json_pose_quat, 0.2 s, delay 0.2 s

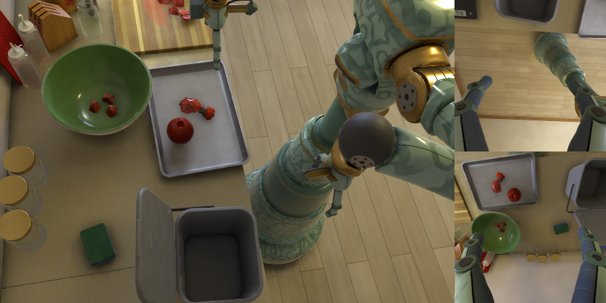R 411 33 543, 0 0 -100, 0 100 0, 83, tips 0 -49 96, 0 49 97. L 276 318 517, 0 0 -100, 0 -100 0, 71, tips 0 42 97, 0 -40 97. Camera 523 501 1115, -16 -40 -90, -98 17 10
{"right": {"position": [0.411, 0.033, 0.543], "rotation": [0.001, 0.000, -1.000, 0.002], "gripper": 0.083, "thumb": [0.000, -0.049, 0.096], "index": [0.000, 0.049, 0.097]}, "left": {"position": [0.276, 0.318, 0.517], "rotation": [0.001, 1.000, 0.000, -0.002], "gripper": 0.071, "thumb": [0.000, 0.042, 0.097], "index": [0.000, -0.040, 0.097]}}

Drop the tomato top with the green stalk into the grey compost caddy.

{"right": {"position": [0.406, 0.004, 0.543], "rotation": [0.001, 0.000, -1.000, 0.001]}, "left": {"position": [0.245, 0.322, 0.437], "rotation": [0.000, 1.000, -0.008, 0.003], "gripper": 0.064, "thumb": [0.000, 0.039, 0.096], "index": [0.000, -0.036, 0.096]}}
